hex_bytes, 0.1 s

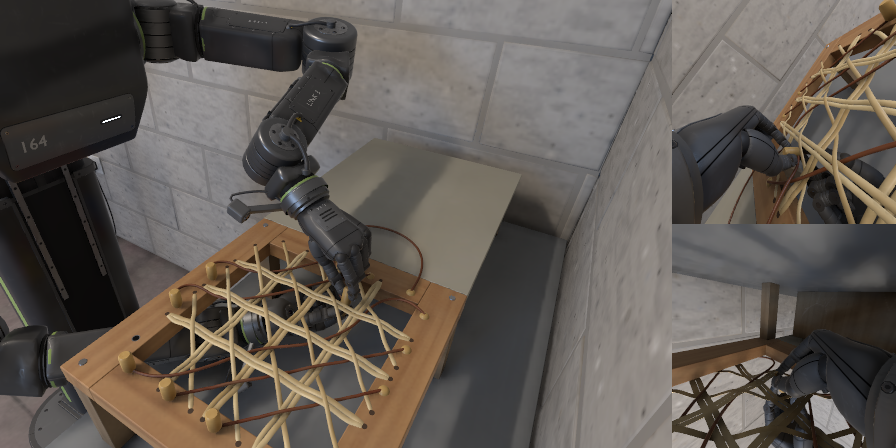R 21 391 375, 62 -69 -37, 75 38 55, 0, tips 13 32 104, 14 46 106, 6 37 53, -9 35 47, -18 35 43. L 27 363 383, 28 95 -14, -60 29 74, 2, tips 13 -29 104, 13 -50 105, 6 -38 52, -9 -36 47, -18 -35 43. Base. Camera 1261, 2 56 83, 100 -3 0

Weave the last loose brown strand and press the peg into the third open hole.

800800800800800800FEE800800800800800800800800800800800800800800800800800800800800800FFF800800800800800800800800800800800800800800800800800800
